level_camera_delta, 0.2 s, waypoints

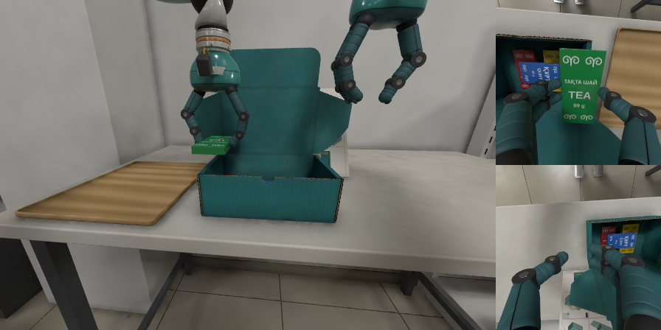R 187 -21 301, -1 100 0, -99 -1 11, 30, tips 0 -24 146, 12 23 146, -12 23 147. L -60 59 363, -1 100 0, -100 -1 9, 53, tips 0 38 145, 12 -32 146, -12 -32 146. Base. Head 5 18. Camera 193, 0 30 95, 100 0 0

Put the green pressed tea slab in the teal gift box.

R500499501500500500499t500501499i500501500m500501500 L600540500501494499485t500486498i500511498m500511498 B500500500
